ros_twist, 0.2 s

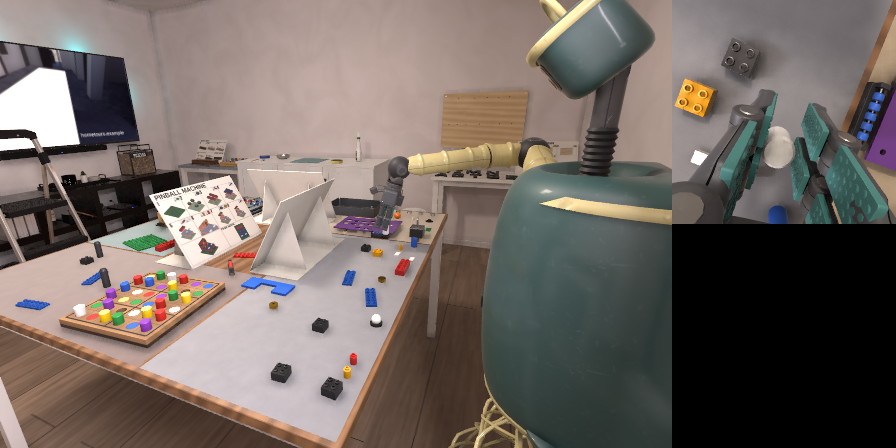R 644 -479 99, 25 5 -97, 19 -98 0, 23. Base. Camera 129 733 520, 49 -82 -30, -86 -51 -3

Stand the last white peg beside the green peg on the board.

twist: {linear: {x: 0.006, y: 0.183, z: 0.117}, angular: {x: 0.00, y: 0.00, z: 0.00}}
gripper: {position: 0.016}
cmd_vel: {linear: {x: 0.000, y: 0.000}, angular: {z: 0.00}}
